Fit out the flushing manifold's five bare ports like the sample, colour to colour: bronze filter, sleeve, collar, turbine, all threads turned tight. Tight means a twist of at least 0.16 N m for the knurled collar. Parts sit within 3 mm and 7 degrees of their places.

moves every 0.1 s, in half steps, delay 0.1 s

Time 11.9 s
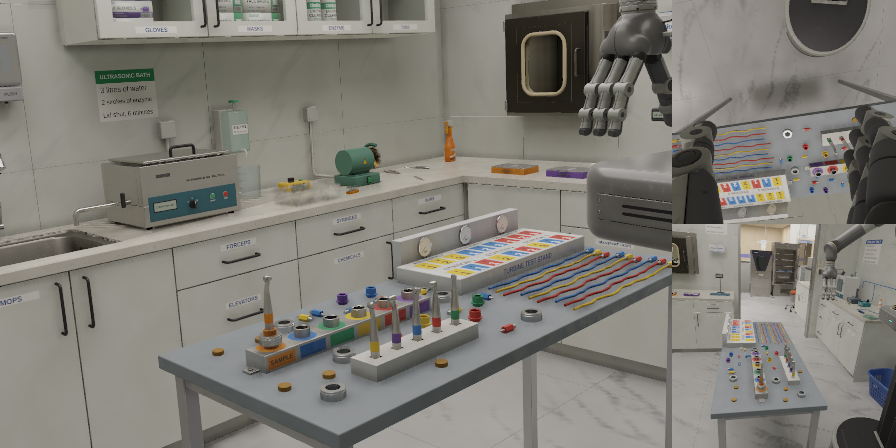C511 R627524580500600500414500449152t500408676i530590678m500590678r470590678e616407494

hold
B504500498
B513500493
B526500486
B539499480
B549499475
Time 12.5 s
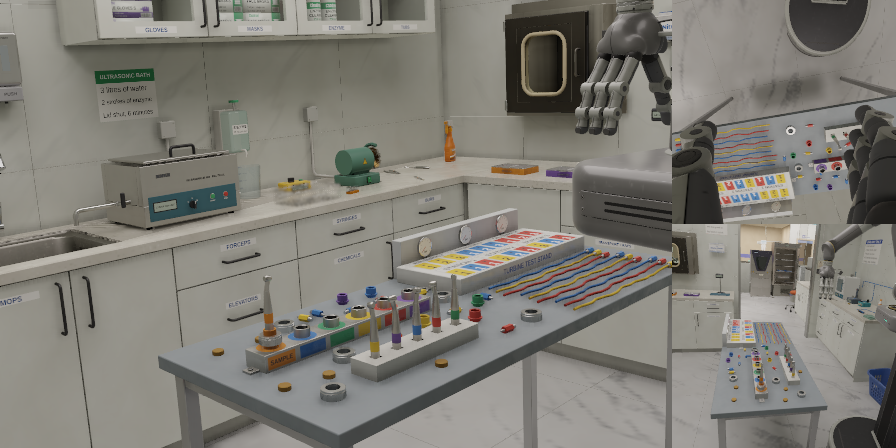C511 R627524588500600500412500453152t500408676i530590678m500590678r470590678e612407503

R501502503 B556499472
B560498470
B561498469
B558498471
B553499474
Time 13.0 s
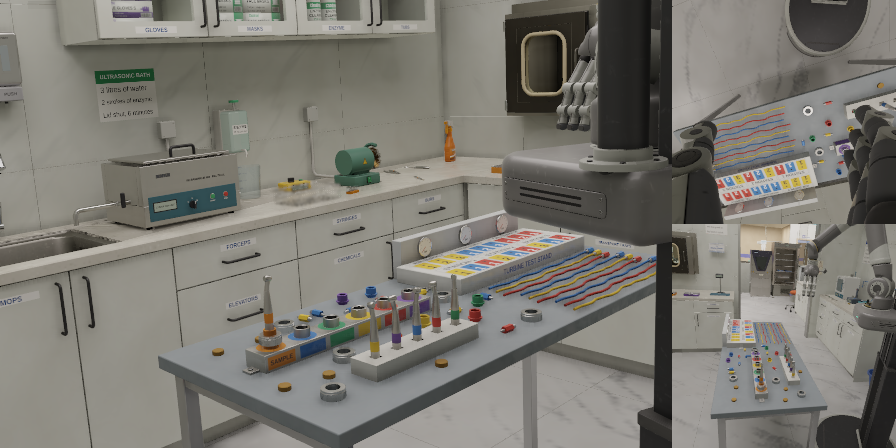C511 R628524616500600500407500463152t500408676i530590678m500590678r470590678e604407533

B546499478
B537499482
B524499487
R501498498 B511500495
hold
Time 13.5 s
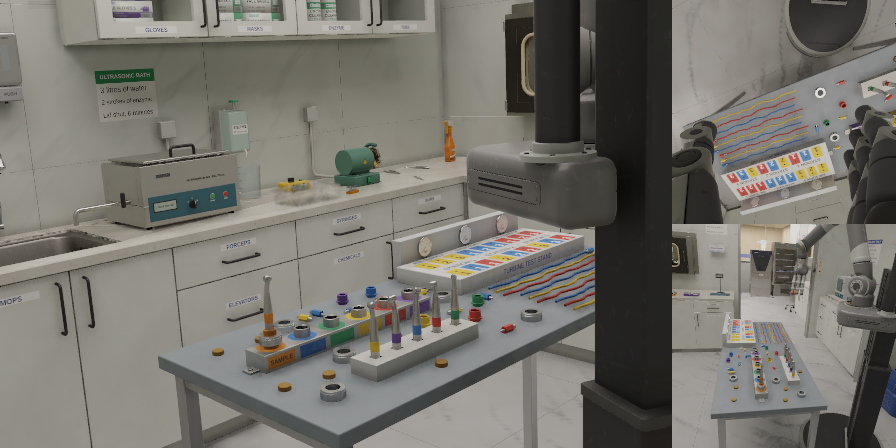C511 R630524631500600500405500469152t500408676i530590678m500590678r470590678e600407549

hold
hold
hold
Ri500501499r500501499
Ri500509496r500509496
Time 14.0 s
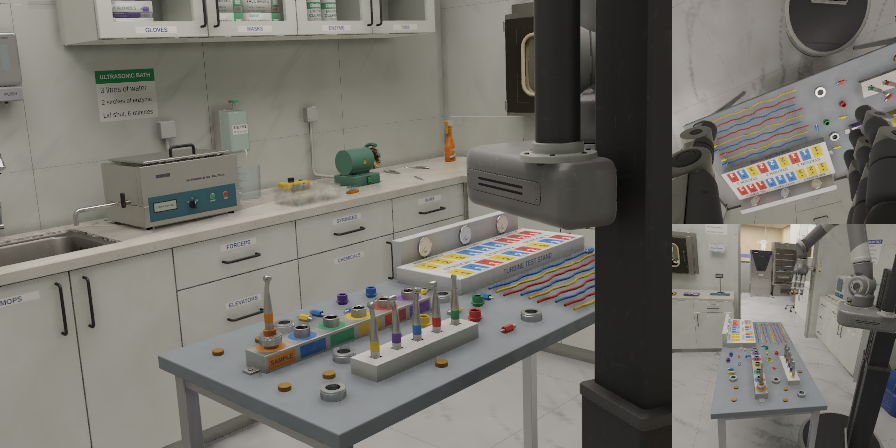C511 R630524631500600500405500469152t500408676i530590678m500590678r470590678e600407549

Ri500517491r500517491
Ri500523487r500523487
Ri500519488r500519488
Ri500515489r500515489
Ri500510492r500510492
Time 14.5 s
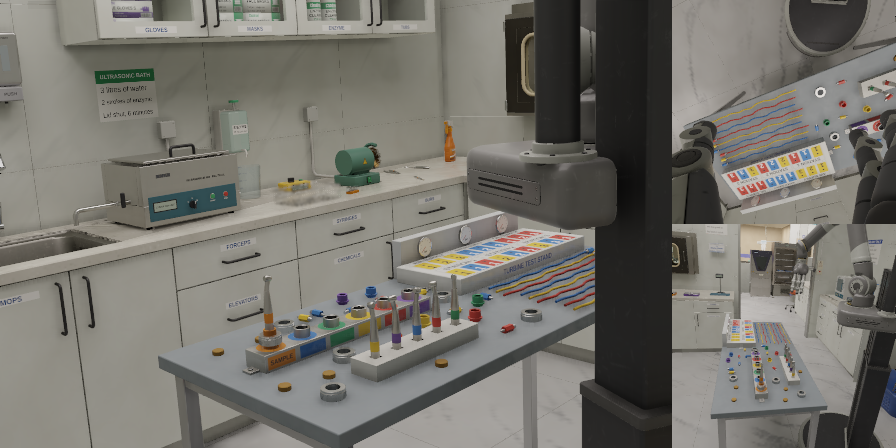C511 R630524631500600500405500469152t500407676i530615664m500590678r470615664e600407549

Ri500507495r500507495
Ri500503498r500503498
R496502499t500507500i500504497m500494500r500504497
R484504496500498500500t500512500m500488500
R467514490500496500500t500511500m500489500
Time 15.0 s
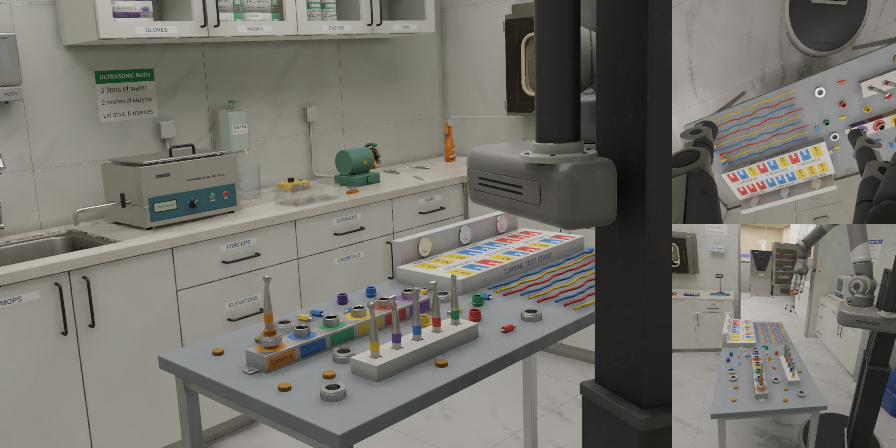C511 R628524630500600500405500468147t500414677i530624657m500584679r470624657e600407549

R445534482500494500500t500510499m500490499
R428548476500490500500t500508499m500490499
R422556470500488500500t500507500m500489500
R421562467500486500500t500506500m500488500
R422564463500484500500t500507500m500488500
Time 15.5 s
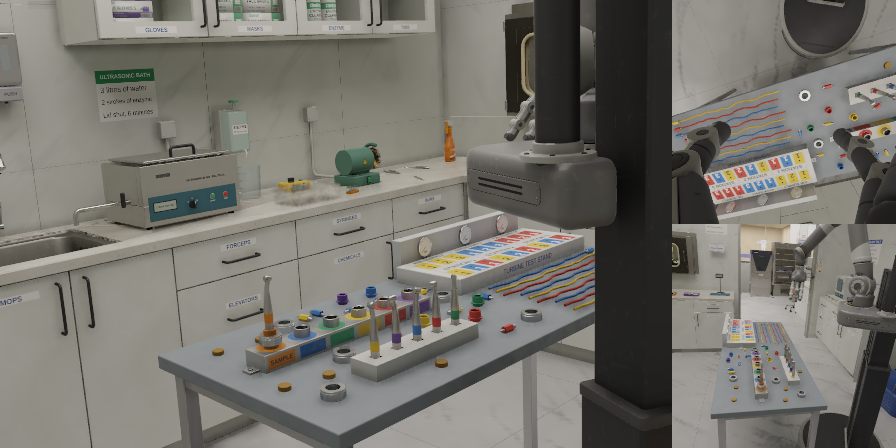C511 R609538623500600500409500459118t500426676i530625657m500567678r470625657e596407548

R424564462500484500500t500507500m500488500
R425564460499484502500t500508500m500488500
R426564458499484502500t500508499m500488500
R428564457502484501500t500509499m500488496
R427564454502484501500t500509500m500488491
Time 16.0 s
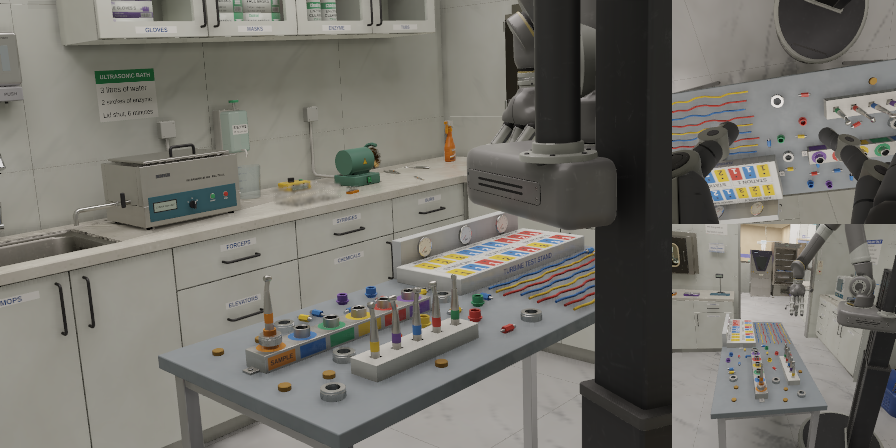C511 R589556612501600500416501445089t500436676i530625657m500548677r470625657e592408552

R429564455499486502500t500510500m500487484
R430566453499486502500t500510500m500488486
R432566452499484502500t500510500m500491491
R433564450499484502500t500511494m500497497
R434564448502484501500t500512489m500497499
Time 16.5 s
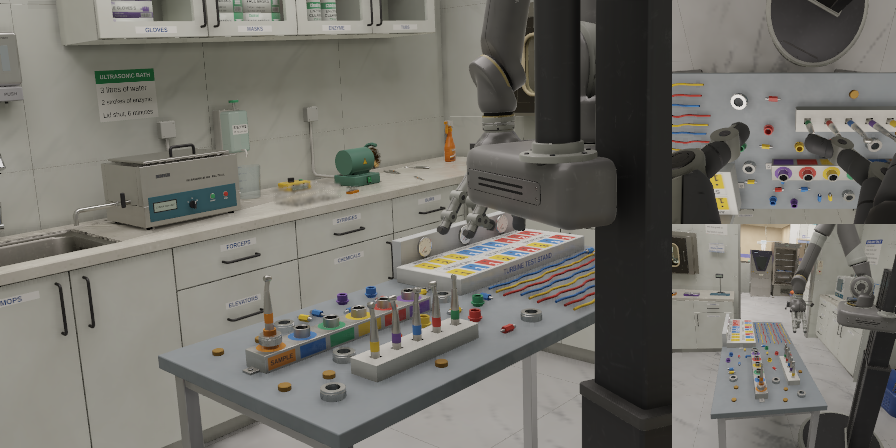C511 R569574599500600499425500434058t500450675i530625657m500532661r470625657e582414564

R434566448502484501500t500512485
R436566447499484502500t500513487
R439566446499484502500t500507497i500499501m500495498r500499501
R439568444499484502500t500496504i500500501m500500499r500500501
R442568443500486500500t500497500m500501500
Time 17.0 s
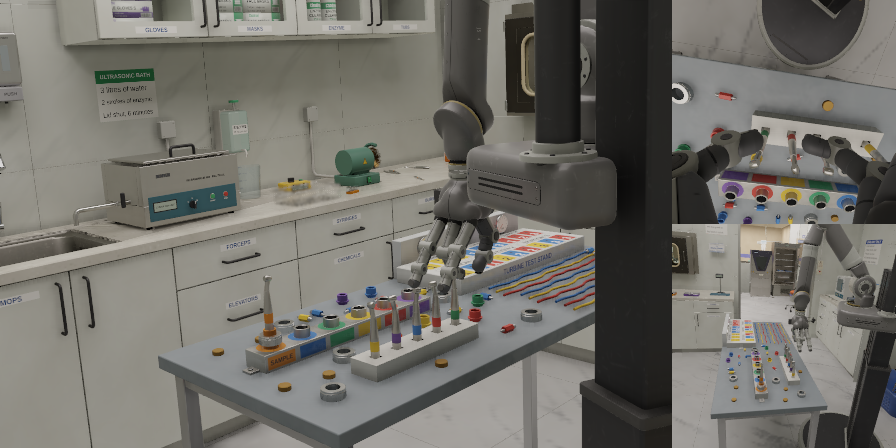C511 R552593584500600500436500423040t500465662i530624657m500528659r470624657e559426573

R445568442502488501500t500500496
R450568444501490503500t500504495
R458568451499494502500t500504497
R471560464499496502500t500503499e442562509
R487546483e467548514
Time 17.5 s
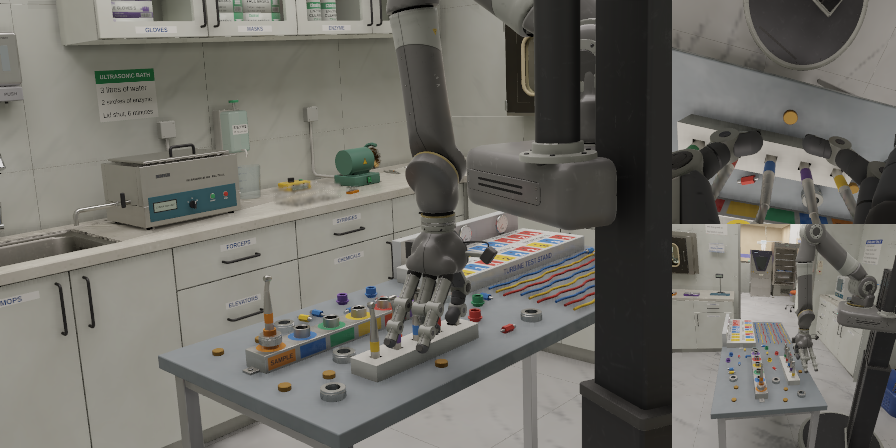C511 R539612570500600500442500419041t500466658i530624657m500530660r470624657e534444574

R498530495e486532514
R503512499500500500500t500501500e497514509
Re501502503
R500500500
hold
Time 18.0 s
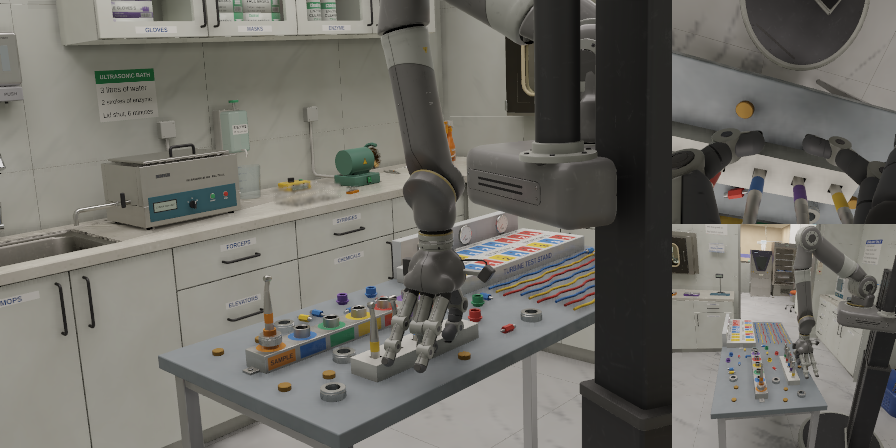C511 R539616569500600500442500418039t500467658i530624657m500530660r470624657e532449575

hold
R505494504500502500500
R514484509500504500500
R532484522500506500500
R555492535500506500500
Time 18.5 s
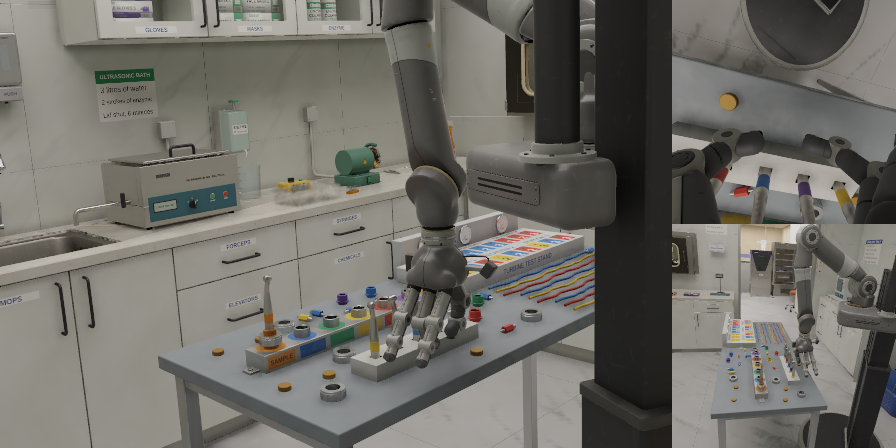C511 R542614572500600500440500420039t500467658i530624657m500530660r470624657e536446577

R555504535500506500500
R534514523500506500500
R516514510500504500500
hold
hold
